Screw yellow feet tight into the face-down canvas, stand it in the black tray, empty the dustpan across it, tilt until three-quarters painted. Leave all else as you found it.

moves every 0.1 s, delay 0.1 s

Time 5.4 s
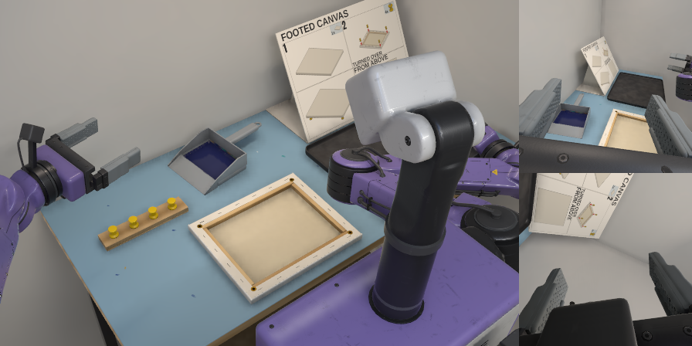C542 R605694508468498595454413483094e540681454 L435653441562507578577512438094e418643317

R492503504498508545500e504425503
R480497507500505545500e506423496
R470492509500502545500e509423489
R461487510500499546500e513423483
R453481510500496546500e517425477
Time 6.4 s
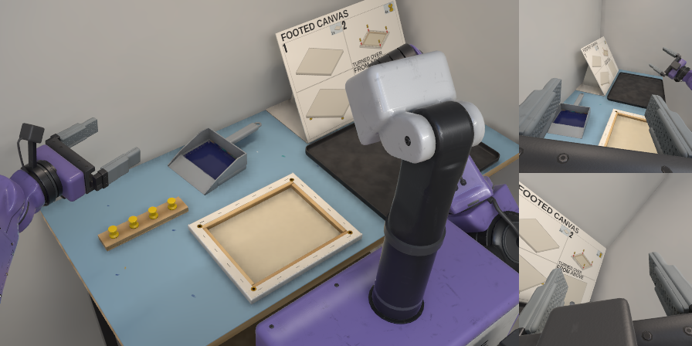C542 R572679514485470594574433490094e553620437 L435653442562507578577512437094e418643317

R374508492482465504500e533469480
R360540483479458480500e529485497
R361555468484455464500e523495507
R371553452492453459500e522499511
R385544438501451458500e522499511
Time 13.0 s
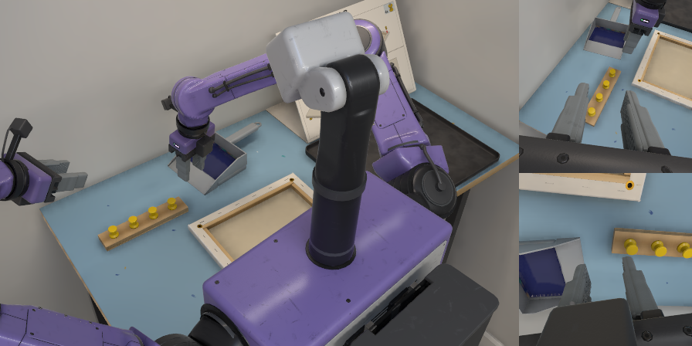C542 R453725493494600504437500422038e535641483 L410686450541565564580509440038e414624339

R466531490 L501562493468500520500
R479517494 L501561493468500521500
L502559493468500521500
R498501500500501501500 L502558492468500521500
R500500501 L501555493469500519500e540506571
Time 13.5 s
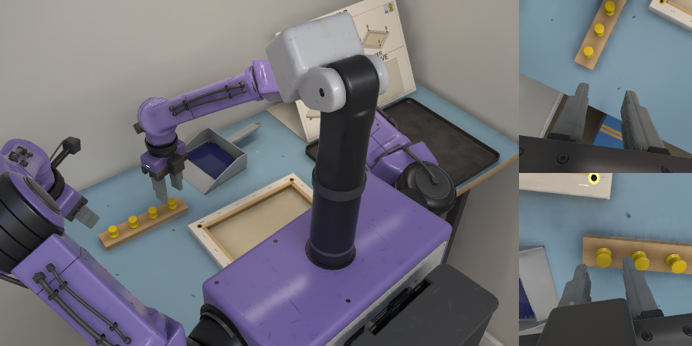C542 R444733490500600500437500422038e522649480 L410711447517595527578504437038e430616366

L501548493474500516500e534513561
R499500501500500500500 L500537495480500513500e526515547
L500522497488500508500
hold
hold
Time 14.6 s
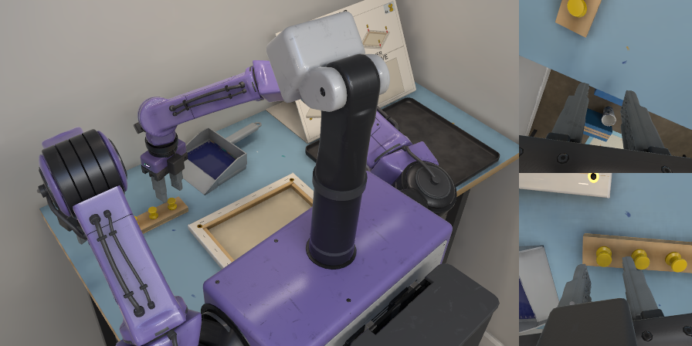C542 R444734490500600500437500422038e522651480 L410725445500600500578500437038e440621384

R500529501
R500520500
hold
L501500499
hold
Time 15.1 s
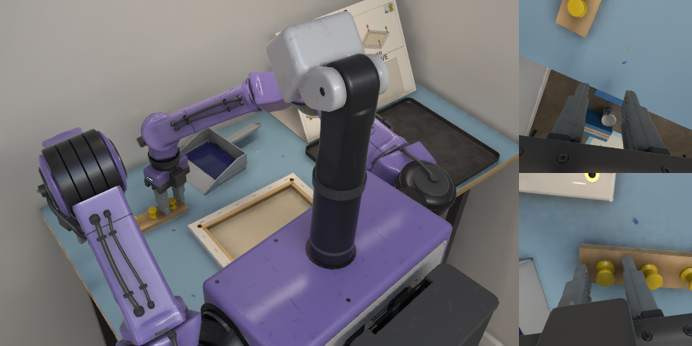C542 R444743490500600500437500422038e520655480 L410725445500600500577500437038e440621384

hold
hold
R500500500500500500462
hold
hold
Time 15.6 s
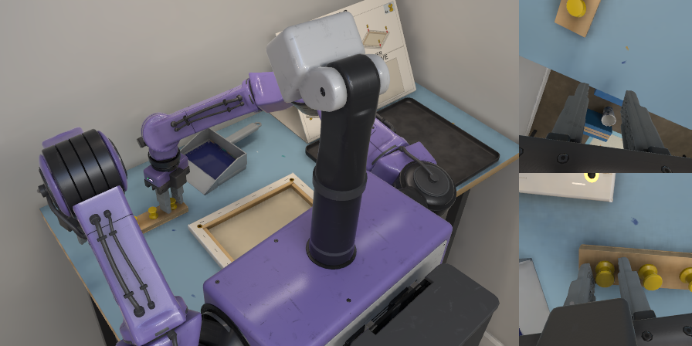C542 R444743490500600500437500422018e520655480 L410725445500600500577500437038e440621384

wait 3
R500493500
R500481500
R508469503 L501502507
R522464507500498500500 L502506519
R541469513500496500500e542475516 L505511536500500501500
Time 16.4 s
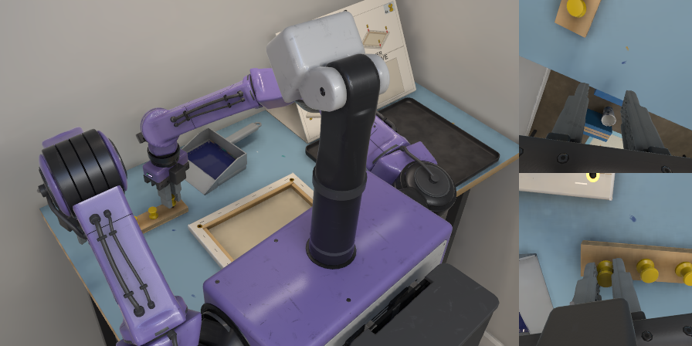C542 R445737491500600500437500422018e524649481 L410726446500600500577500437038e440622386

R557482518500494500500e554480521 L507515553
R567494522499492499500e562487522 L509517558
R571501523499491499500e565493520 L508515553
R572503522499490499500 L506511537
R572503521500490499500 L503505520
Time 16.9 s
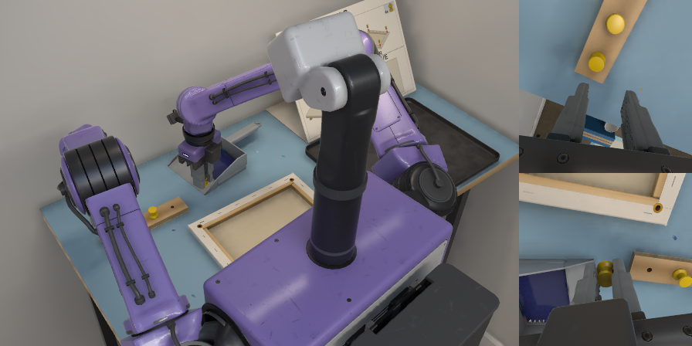C542 R469731498499600500445500417018e549643489 L413732466500600499577500437038e441637399

R572503521500490499500
R573503521500490499500
R572503522500490499500e569516500
R571503522500490499500
R564503520500491499500
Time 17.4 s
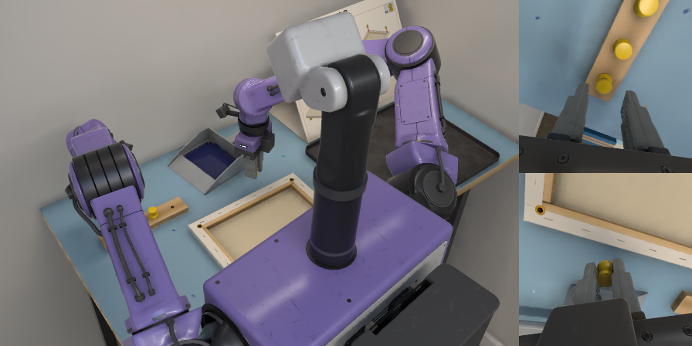C542 R498732507499600500457500410018e578647490 L414732469500600500578500437038e441638400

R552503515500492499500
R536503510500494499500
hold
R508501502
hold
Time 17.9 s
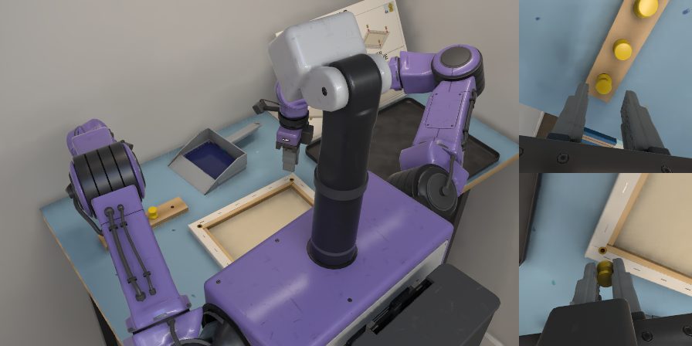C542 R515733512499600500466500406018e592653487 L414732469500600500578500437038e441638400

hold
hold
L499511499
R500500500 L498523499
L498531499
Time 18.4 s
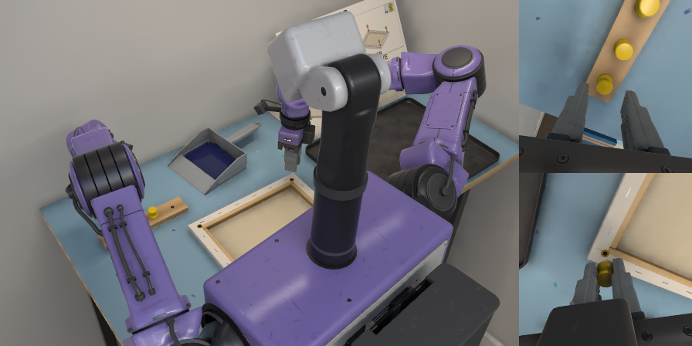C542 R516733512500600500466500406018e592653487 L413735469500600500578500437038e441640401

L499530500
L500520500500500500500
L500511499
L500503499
hold
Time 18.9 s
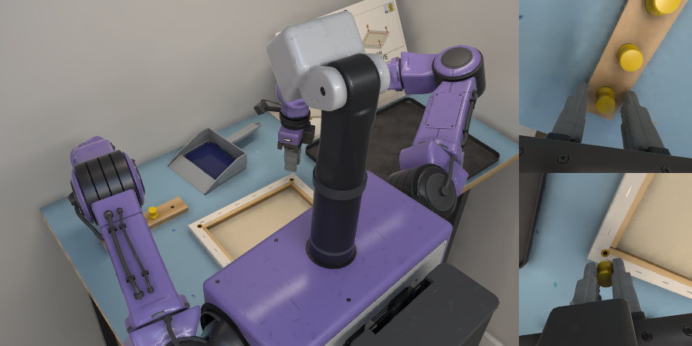C542 R516733512500600500466500406018e592653487 L413743469500600500578500437038e440644403

hold
L500500500500500500462
hold
hold
hold
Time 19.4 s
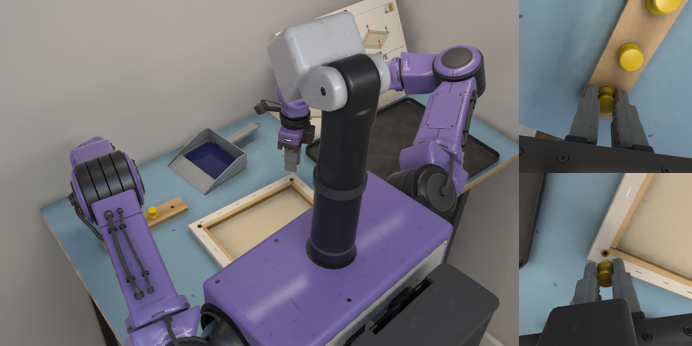C542 R516733512500600500466500406018e592653487 L413743469500600500578500437018e440644402

L500500500
hold
L500493500
L500482500
L507470501500501500500
L521464502500503500500
L539469504500506500500e519475495
L556482507499508500500e519481497
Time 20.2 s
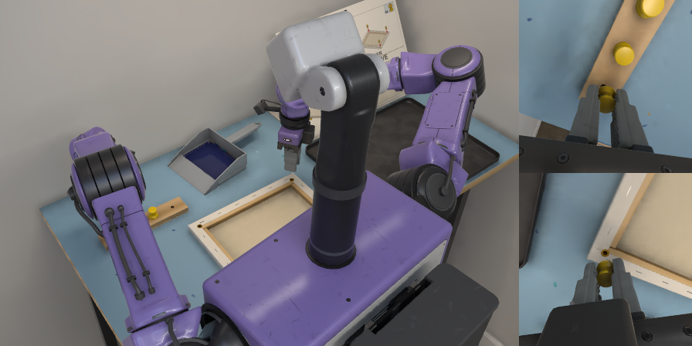C542 R515733512500600500466500406018e592653487 L416734469499600500576500436018e444637400

L567495508499509500500e516489500
L571502509499510500500e517494503
L571504509500510499500e516497504
L570504508500511499500e513501505
L563503507500510499500e507505505
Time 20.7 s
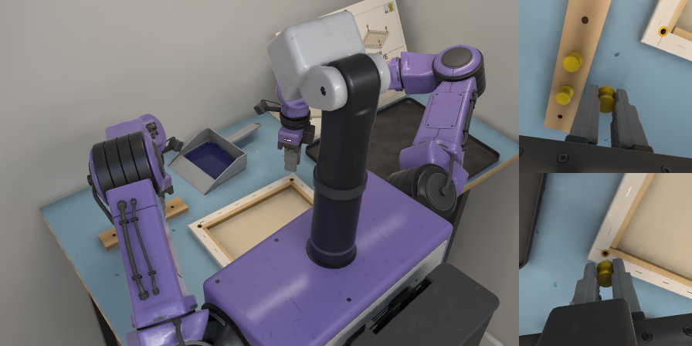C542 R516733512500600500466500406018e592653487 L444732472499600499567500426018e451634401

L551502506500508500500e503507505
L534501505500505500500e500506503
L518501503
hold
hold
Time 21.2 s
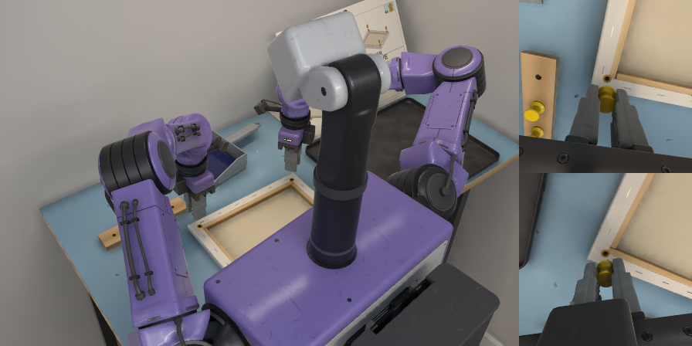C542 R516733512500600500466500406018e592653487 L461733474499600499560500420018e452636403

L500500499
hold
R500502500 L500502499
R500510500 L500510500
R500518501 L499519500501500499500
R501522501 L499522500
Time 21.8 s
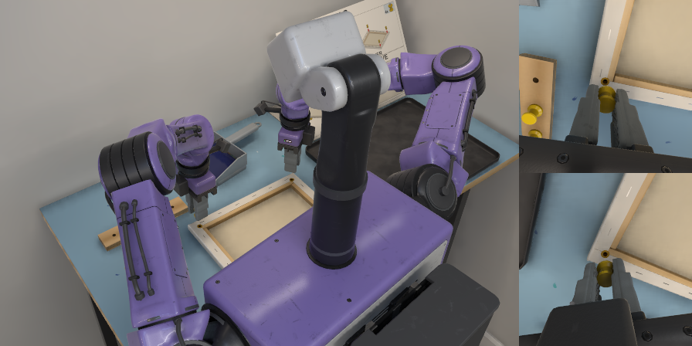C542 R516736512500600500466500406018e591653487 L461735474500600499560500420018e452637403

R500519501 L499520500
R500514500500500500500 L500514500
R500510499 L500511499
hold
hold
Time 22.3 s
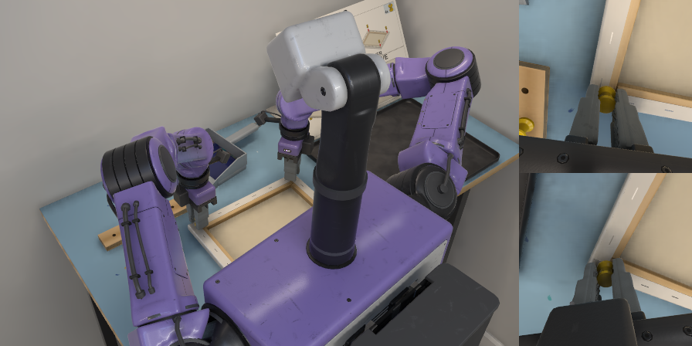C542 R516742512500600500466500406018e589655489 L461742474500600500560500420018e452640405

R500501500 L500501500
hold
hold
R500500500499524500500 L500501500500524500500
R500500500499548500500e497494500 L500501500500548500500e482509498
R500500500499567500500 L501501500500568500500
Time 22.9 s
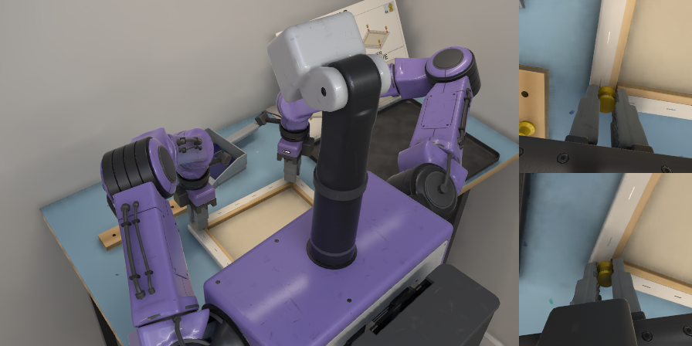C542 R516742512500600500447500415018e589654488 L461742474500600500543500409018e450641405

R500500500500573500500 L501501500500573500500
R500500500500574500500e493486498 L501501500500575500500e474516497
R501500500500575500500 L501501500500575500500
R501500499500574500500 L501501499500575500500
R501500499500574500500e490482497 L501501499500575500500e478520497
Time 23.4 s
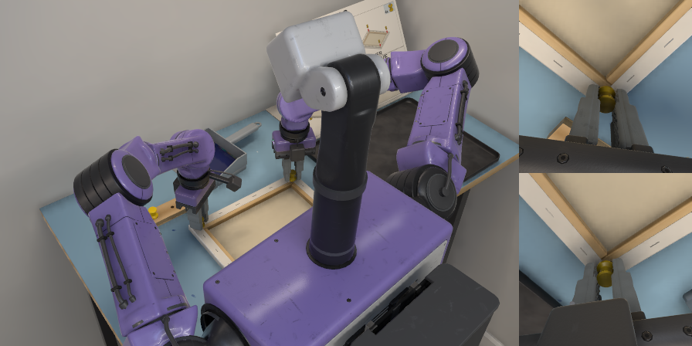C542 R516742512500600500400500504018e586648488 L461742474500600501442500419018e440647404

R500500499500574500500 L500501499499575500500
R500500499500575500500 L500501499499575500500
R500500500500575500500e482478495 L499501499499574500500e483522497
R500500500500575500500 L499501499500574500500
R500501500500574500500 L499501499500574500500e484524496
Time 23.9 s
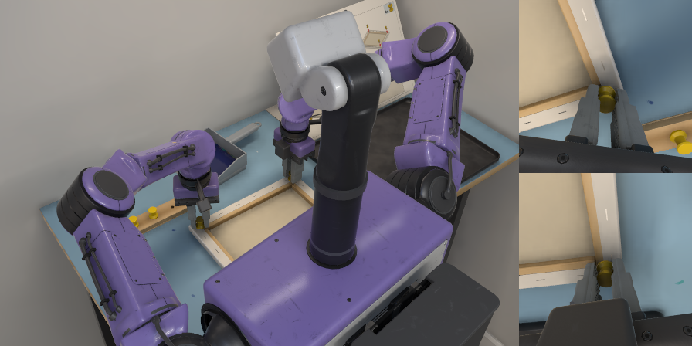C542 R516742512500600500456500590018e580639486 L461742474500600500401500512018e432655402

R500501500500574500500 L499501498500575500500
R500501500500574500500e472476490 L498501498500575500500
R500501500500575500500 L498501499500575500500
R500501500500575500500 L498501499500574500500e491521497
R500501500500575499500 L497501500500574500500
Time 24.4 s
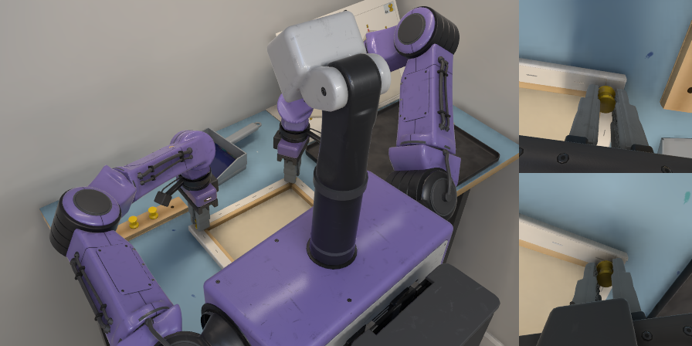C542 R516742512499600501557500582018e568628482 L462742474500600500463500593018e428663401

R500501500500574499500e466482486 L497501500500574500500e492522496
R500501500500574499500 L497501500500575500500
R500501501500574500500 L498501500500575500500e494521497
R500501501500574500500 L498501500501575500500
R500501501500574500500 L498501501501574500500e497520498
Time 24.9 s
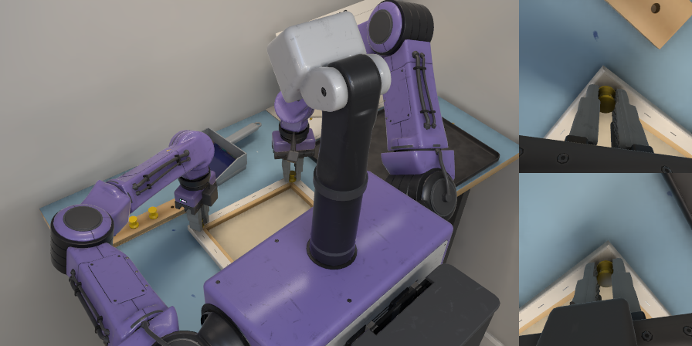C542 R516742512500600500599500490018e554622475 L461742474500600500563500577018e425671400

R500501501500571500500 L498501501501570500500
R500501501500551500500 L499501501500550500500
R500500501500528500500 L499501500500528500500
Le499506499
hold
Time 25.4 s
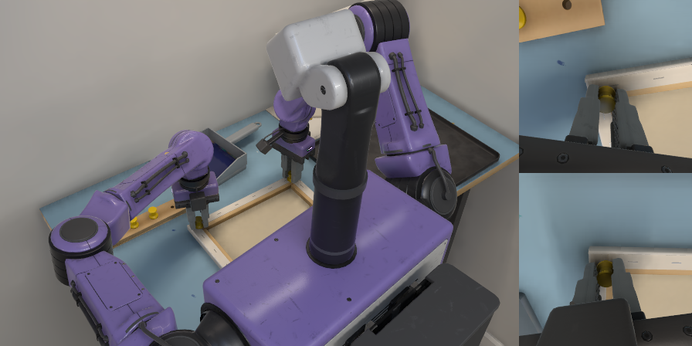C542 R515742512500600500572500430018e545620472 L461742474500600500598500522018e425676399

hold
hold
L500500500500500500500
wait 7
R500500500500499500513 L500500500500500500513
hold
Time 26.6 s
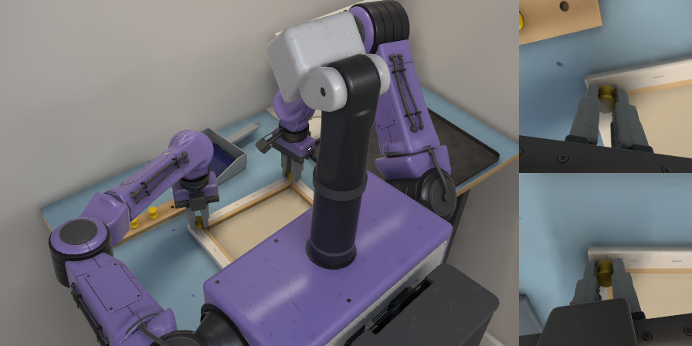C542 R515742512500600500571500430019e545620471 L461742474500600500598500522018e425676399

hold
hold
R500500500500495500500 L500500500500494500500
R500500500500475500500 L500500500500473500500
R500500500500454500500 L500500500500450500500e502489503
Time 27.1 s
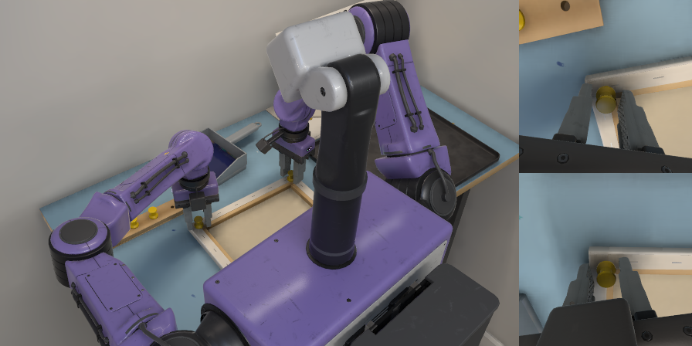C542 R515742512500600500576500435031e546620472 L461742474500600500596500529031e425676399

R500500500500437500500 L500500500500434500500
R500500500500431500500 L501500500500427500500e502483501
R500500500500429500500 L500500500500426500500
R500500500500429500500e534513516 L500500500500425500500e505483503
R500500500500429500500 L500500500500425500500
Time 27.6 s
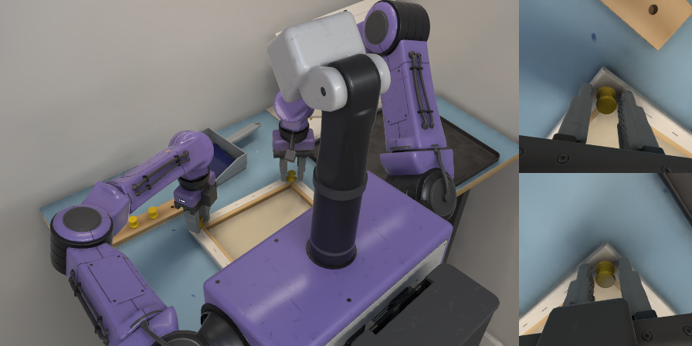C542 R515742512500600500597500525031e557623477 L461742474500600500527500596031e426668400

R500500500501430500500e535518515 L500500500500425500500e506482503
R500500500501430500500 L500500500500425500500
R500500499500430500500 L500500500499425500500e509481503
R500500500500429500500 L500499499499425500500
R501500500500429500500 L500499499500425500500e510482504
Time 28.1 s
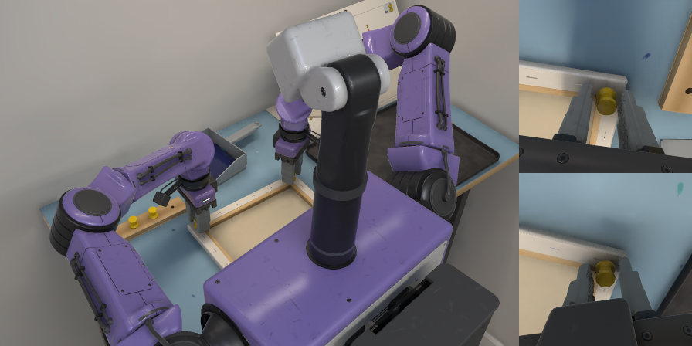C542 R515742512500600500530500595031e571631483 L461742474500600500428500570031e429660401

R500500500500429500500 L500499500500425500500
R500500500500430500500e525525509 L500500500500425500500
R500500500500430500500 L500500500500425500500
R500500500500430500500 L500500500500425500500e515481503
R501500500500429500500 L500500500500425500500
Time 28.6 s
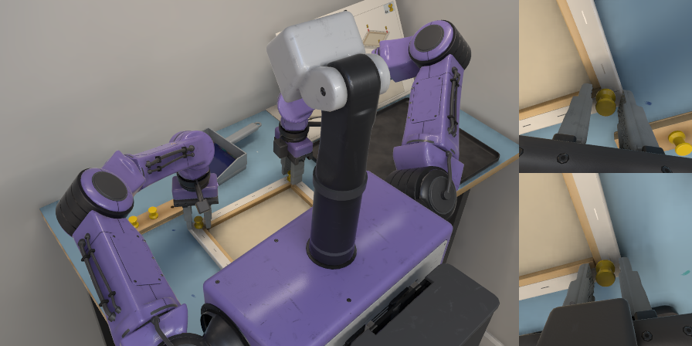C542 R516742512500600500435500576031e581641487 L461742474500600500405500470031e435652403

R500500499500429500500e516522504 L500499500500425500500e517483503
R500500499500429500500 L500500500500425500500
R500500499500429501500 L500499500500425500500
R501500500500429501500 L500500500500425500500e522484503
R500500500500434501500 L500499500500431500500
